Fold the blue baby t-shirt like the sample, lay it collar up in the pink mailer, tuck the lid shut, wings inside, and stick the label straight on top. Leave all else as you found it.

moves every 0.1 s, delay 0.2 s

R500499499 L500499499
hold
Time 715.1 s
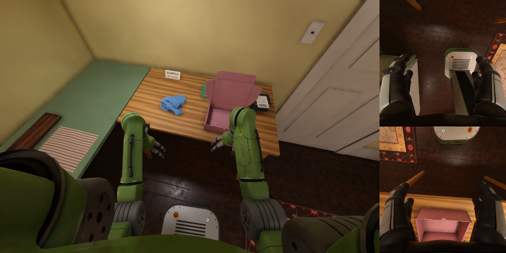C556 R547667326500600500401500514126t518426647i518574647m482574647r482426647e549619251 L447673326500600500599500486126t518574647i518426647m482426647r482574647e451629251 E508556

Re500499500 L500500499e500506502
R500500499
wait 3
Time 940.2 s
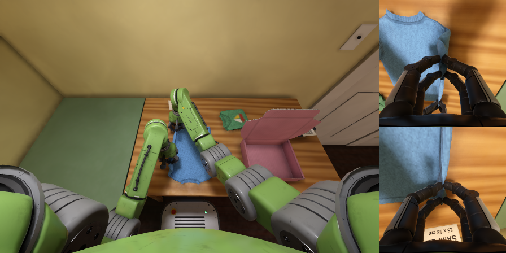C558 R481679361482598500402482501000t518494646i518508647m482507647r482492647e525627292 L479669310509600500400509501000t518505647i518490647m482492647r482507648e448626240 E500557

R510501499500500504500 L523505499
R509502499500500504500 L522507499500500498500
R509503499500500504500 L521508500500500497500
R508504499500500504500 L519512499500500497500
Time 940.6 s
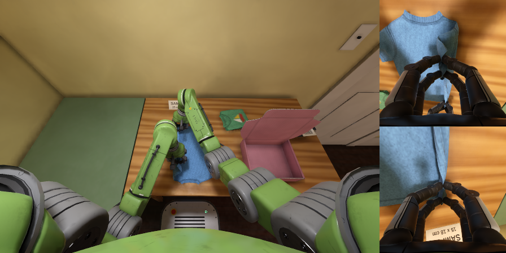C558 R485680361477597500403477501000t518494646i518508647m482507647r482492647e529629290 L488671310511599499401511501000t518505647i518490647m482492647r482507648e449627243 E500557

R508506499500500504500 L517515499500500497500
R506507499500500505500 L513518499
R504507499500500505500 L509519499501500497500
R503507499500500504500 L506516499
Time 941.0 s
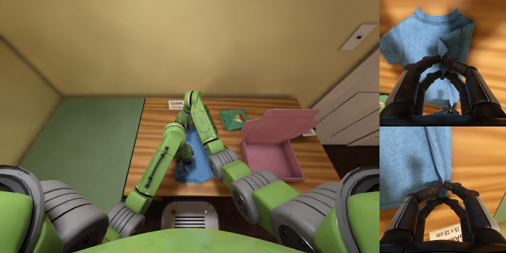C558 R488682361470595500405470501000t518494646i518508647m482507647r482492647e532631288 L496678310515599499401515500000t518505647i518490647m482492647r482507648e450630245 E500557

R502505499 L503512499500500498500
R501502499500501501500 L501506499
L500502499
hold
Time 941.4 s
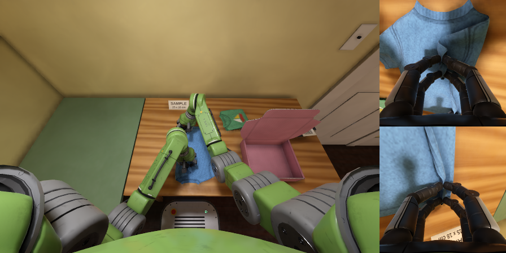C558 R488685361466594500406466502000t518494646i518508647m482507647r482492647e533632288 L498684310518598499402518501000t518505647i518490647m482492647r482507648e449632244 E500557

hold
hold
R502500499500500497500 L502500499501500501500
R504500499500500495500 L504500499501500502500
R504500499500499494500 L504500499500500502500
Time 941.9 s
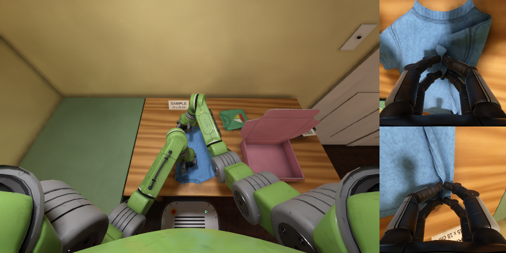C558 R489685361468595500405468502000t518494646i518508647m482507647r482492647e533632288 L498684310517599499401517501000t518505647i518490647m482492647r482507648e449632244 E500557

R503500499500499493500 L503500499500500502500
L502500499
R501499499
hold
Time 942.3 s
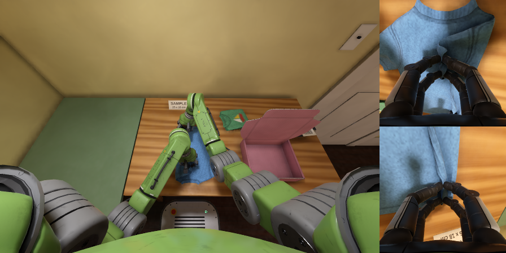C558 R490685361476597500403476501000t518494646i518508647m482507647r482492647e531631289 L499684310515599500401515501000t518505647i518490647m482492647r482507648e450632245 E500557

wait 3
R500500499
R500501499
hold
R500500499
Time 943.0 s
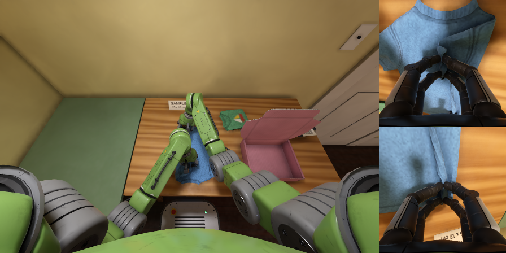C558 R490685361476597500403476501000t518494646i518508647m482507647r482492647e531631289 L499684310515599500401515501000t518505647i518490647m482492647r482507648e450632245 E500557

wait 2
R501500499500500499500t500525485i500462474m500463474r500535476 L501500500500500501500t500473483i500537476m500536475r500462473
R501500499500500498500t500510493i500480488m500481488r500518489 L502500500t500489492i500520489m500518488r500480487
R501499499500500497500t500492499i500504497m500505497r500496498 Lt500509498i500498498m500495498r500504497
Rt500485500i500513499m500514499r500487500 L502499499t500516499i500489500m500487500r500514499
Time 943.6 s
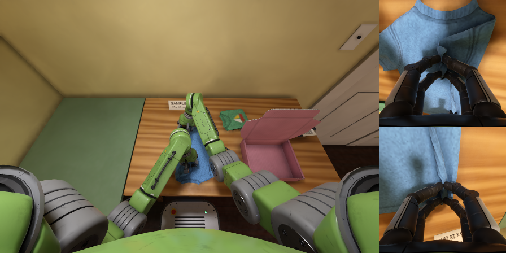C558 R491685361477597500403477501000t518494646i518508647m482507647r482492647e531631289 L500684310514599500401514501000t518505647i518490647m482492647r482507648e450632246 E500557

R501500500501500498500t500484501i500515500m500516500r500485501 L502500499500500501500t500516500i500486501m500485501r500516500
R501500499501500497500 L502500499i500488501
R501499499500500497500t500497501i500505501m500505501r500495501 L502499499500500501500t500503501i500496501m500495501r500505501
R501499499500500498500
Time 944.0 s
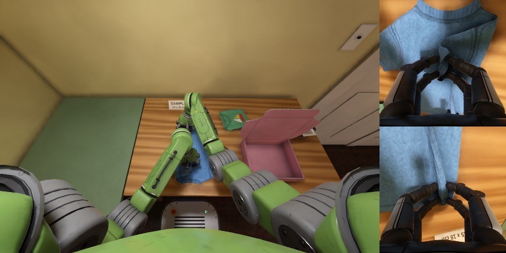C558 R491685361480598500402480501024t518479646i518519646m482519646r482481646e530631289 L500684310513599499401513501024t518521646i518481646m482481646r482519646e451632246 E500557

R501499499500500498500t500502499i500496499m500496499r500504499 L501500499t500498500i500505499m500505499r500496499
R501500499500500498500t500507498i500490497m500489497r500511497 L501501499500500501500t500493498i500511497m500512497r500489497
R501500499500500498500t500508497i500488496m500488496r500512496 L501500499t500492497i500512496m500513496r500488496
R501499499500500498500t500505499i500493498m500493498r500508498 L502500499500500501500t500495498i500506498m500507498r500493498
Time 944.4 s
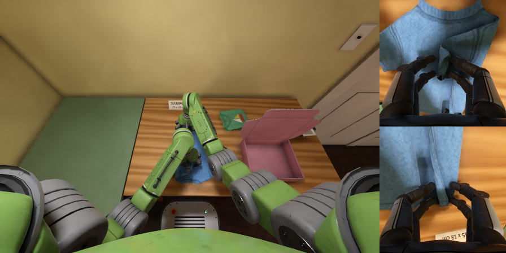C558 R491685361484599500401484501025t518479646i518520646m482520646r482480646e529630289 L501684310512599499401512501025t518521647i518480646m482480647r482520646e451632247 E500557

R501499499i500498500m500498500r500502500 Lt500499500i500501500m500501500r500499500
R501499499500500499500t500499501i500502502m500502502r500498502 Li500498502m500498502r500502502
L500499499t500502502i500497502m500497502r500503502
Rt500499501i500502501m500502501r500498501
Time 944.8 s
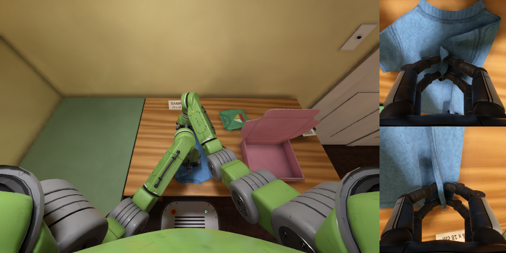C558 R492685361486599500401486501012t518485645i518512644m482512644r482488644e529630289 L501685310511599499401511501012t518516645i518488644m482488645r482513644e451631247 E500557

Ri500501501
Ri500501501m500501501r500498501 Lt500499500
R501498499500500499500i500501501m500501501 L503499499500500501500t500499500
R503496499501500497500 L507499499500500502500
R505495499501500496500 L510499499501501503500
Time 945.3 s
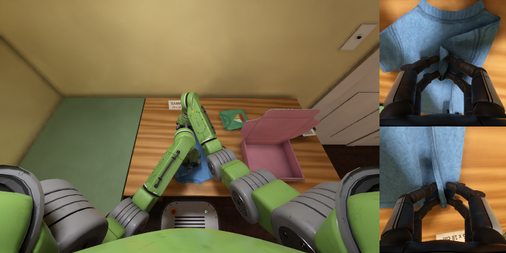C558 R492685361487599500401487501015t518484646i518515646m482515646r482486646e529630290 L501685310511599499401511501015t518517646i518486646m482486646r482514646e452631247 E500557

R500499499500500500500 L500499499500500500500
hold
L498500499
R500499499
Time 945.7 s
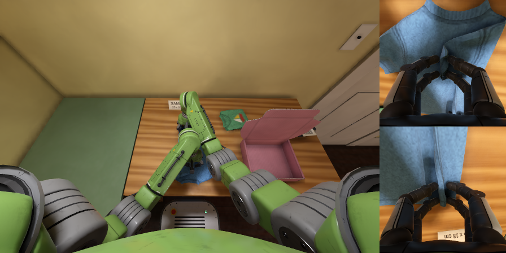C558 R492685361489599500401489501015t518484646i518515646m482515646r482485646e528630289 L502684310509600499400509501014t518516646i518486646m482486646r482514646e452631248 E500557

hold
hold
R505495499500500499500t500499501i500501500m500501500r500499500 L499495500500500501500t500501500i500498501m500498501r500502501
R512489499500500498500t500496501i500504500m500504500r500496500 L498489500500500502500t500504500i500495501m500495501r500505501
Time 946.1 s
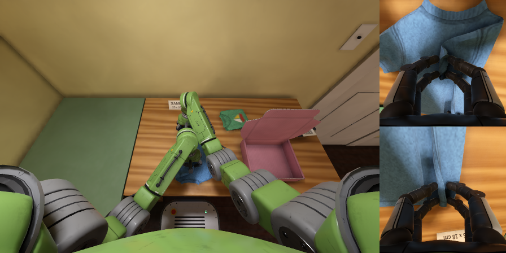C558 R492685361489599500401489501015t518484646i518515646m482515646r482485646e529630289 L502684310509600499400509501014t518516646i518486646m482486646r482514646e452631248 E500557

R522482499500500497500t500494500i500507500m500507500r500492500 L496482502501500503500t500507501i500492501m500491501r500508501
R530477498500500495500t500494500i500508500m500508500r500492500 L494477505501500504500t500506500i500492500m500492500r500508500
R534477497500500494500 L492478508500500505500r500505500
R536481497500500494500m500503500 L491482510500500505500i500497500
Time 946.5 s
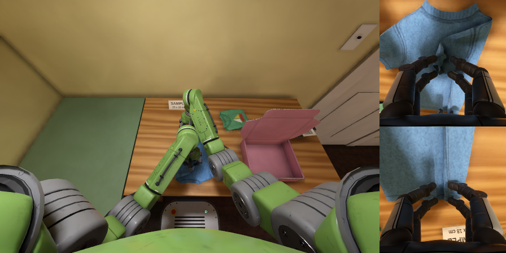C558 R501678360493600501400493501026t518478646i518521646m482521646r482479646e531630289 L501677311506600500400506501027t518522647i518479647m482479647r482521647e453628249 E500557

R537487494499500495500 L490487514500500504500
R540492490499500497500 L487491518
R540495483 L486494522
R540496477 L485496526
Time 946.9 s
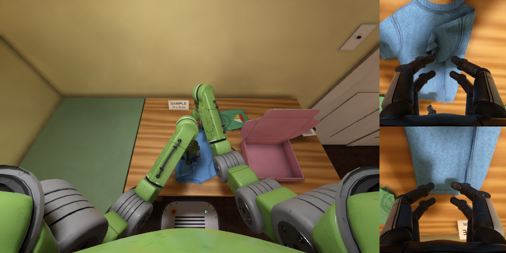C558 R517672358499600500400499501031t518477646i518524646m482524646r482476646e537631286 L496671318500600500400500501031t518523646i518477647m482477647r482523646e456625254 E500557

R536497473 L488497530
R529498472 L493498532
R521500469 L502499535
R516501464 L510500538
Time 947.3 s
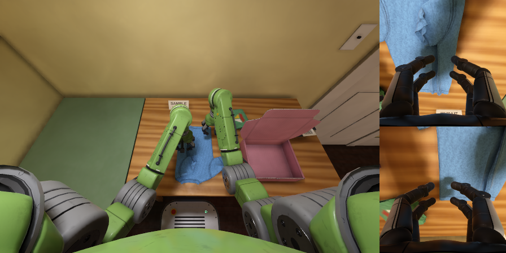C558 R532670347499600501400499501031t518477646i518524646m482524646r482476646e543634275 L491670331500600499400500501031t518523646i518477647m482477647r482523646e458624263 E500557

R514502461 L518500540
R512503460 L524501540
R509503461 L528501534
R508504465 L530502525
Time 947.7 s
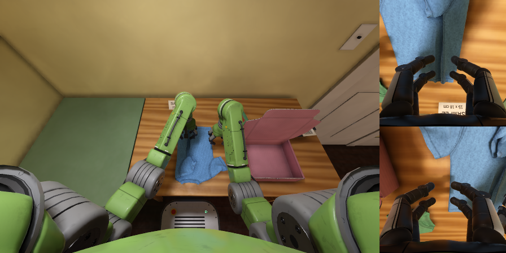C558 R539671331499600501400499501031t518477646i518524646m482524646r482476646e546636259 L498671348500600499400500501031t518523646i518477647m482477647r482523646e466620280 E500557

R507506468e502500484 L532504518e519495521
R506508471 L534507514
R505510474 L538510510
R504511476 L542512508
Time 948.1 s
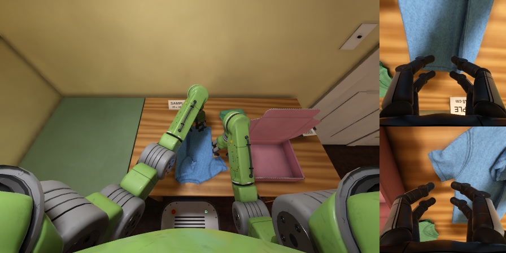C558 R542672317500600500400500501031t518477646i518524646m482524646r482476646e547638245 L511672358499600499400499501031t518523646i518477647m482477647r482523646e474615291 E500557

R503511481 L539512504
R502510486 L532509501
R500506491 L520506499
R499502496 L508502499
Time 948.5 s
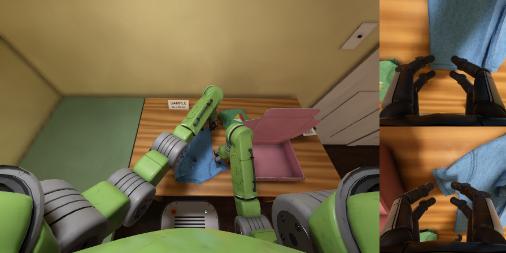C558 R543677309500600500400500501031t518477646i518524646m482524646r482476646e548640237 L528678360499600499400499501031t518523646i518477647m482477647r482523646e484610296 E500557

hold
hold
hold
hold
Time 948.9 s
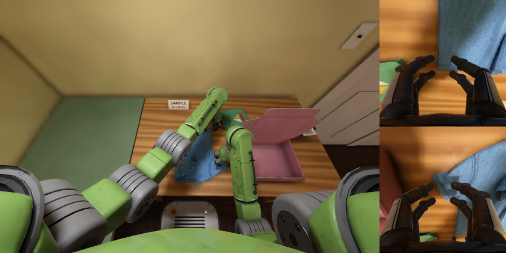C558 R543678309500600500400500501031t518477646i518524646m482524646r482476646e548641236 L529678360500600500400500501031t518523646i518477647m482477647r482523646e485610297 E500557

R499502499 L500502498
R499505500 L500504498
R499508500 L500507497
R499511501e500502498 L500509497
R499512500 L500511497
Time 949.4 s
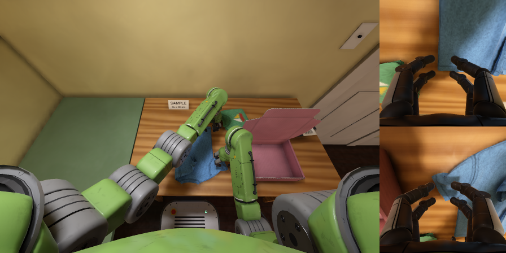C558 R543679309500600500400500501031t518477646i518524646m482524646r482476646e548642236 L529680360500600500400500501031t518523646i518477647m482477647r482523646e485610296 E500557

R499511499 L500510498
R499509499 L499509499
R499506500 L499506499
R499503499
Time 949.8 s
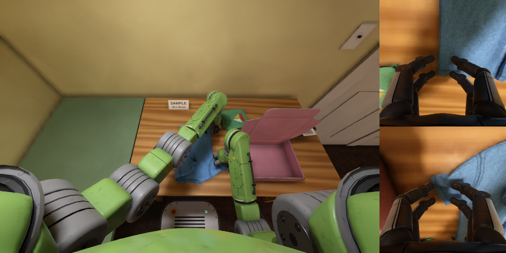C558 R543685309500600500400500501031t518477646i518524646m482524646r482476646e548643235 L530685359500600500400500501031t518523646i518477647m482477647r482523646e486611297 E500557

L499500499
hold
hold
Ri500500501
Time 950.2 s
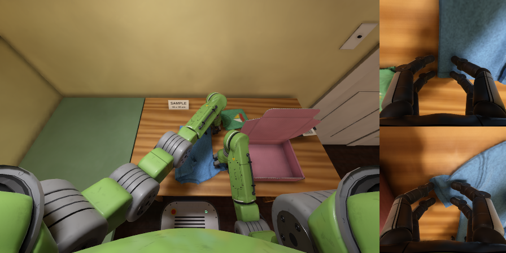C558 R543686309499600500400499501031t518477646i518524646m482523646r482476646e548643235 L530686359500600500400500501031t518523646i518477647m482477647r482523646e486611297 E500557

hold
Rm500500501 Lr500501500
hold
Lt501501501
Lr500501501
Rm500501500
L498500498
Rt500501500i500498500m500498500r500501500 Lt500498500i500502500m500501500r500499500
R499501499t500505500i500495500m500495500r500504500 L498500499t500494500i500505500m500505500r500495500
R497501499 L497500499r500495500
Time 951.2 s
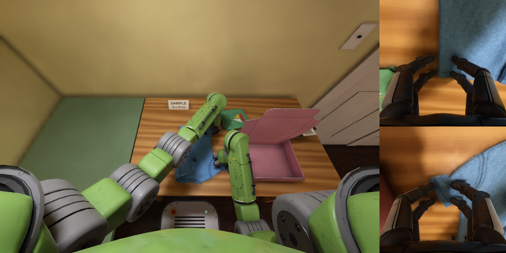C558 R543686309499600500400499501030t518477646i518523647m482523647r482476646e548643235 L529686359500600500400500501030t519523647i518477647m482477647r482523647e486612296 E500557

R497501499t500505500i500495500m500495500r500504500 L497500499t500494500i500505500m500505500r500495500
R497501499t500505500i500495500m500495500r500504500 L497500499t500494500i500505500m500505500r500495500
R497501499t500505500i500495500m500495500r500504500 L497500499t500494500i500505500m500505500r500495500
R497501499t500505500i500495500m500495500r500504500 L497500499t500494500i500505500m500505500r500495500
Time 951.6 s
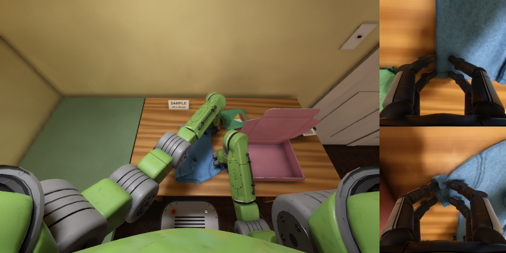C558 R542686309499600500400499501019t518483647i518518646m482518647r482481646e548643235 L528686359500600500400500501018t519516647i518482647m482483647r482518647e485612296 E500557

R497501499t500505500i500496500m500495500r500504500 L497500499t500494500i500505500m500505500r500495500
R497501499t500505500i500496500m500495500r500504500 L497500499t500494500i500505500m500505500r500495500
R497500499t500505500i500496500m500495500r500504500 L497500499t500494500i500505500m500505500r500495500
R497500499t500505500i500496500m500496500r500504500 L497500499t500494500i500505500m500505500r500495500
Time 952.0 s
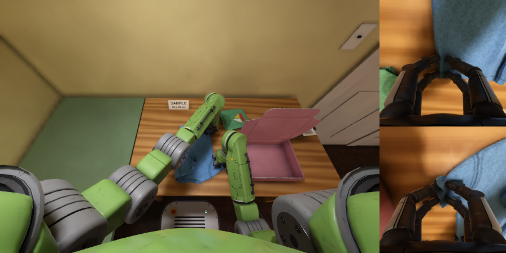C558 R540686309499600500400499501008t518489647i518513646m482512646r482485646e548643235 L527686359500600500400500501005t519509647i518488647m482488647r482512647e484613296 E500557

R497501499t500505500i500496500m500496500r500504500 L497500499t500493499i500505500m500505500r500494500
R497501499t500505500i500496500m500496500r500504500 L497500499i500506500m500505500r500494500
Rt500506499i500496500m500496500r500505500 Lt500497499i500503499m500506500r500494500
Rt500502499i500495500m500495500r500505500 L498501500m500507499r500493499
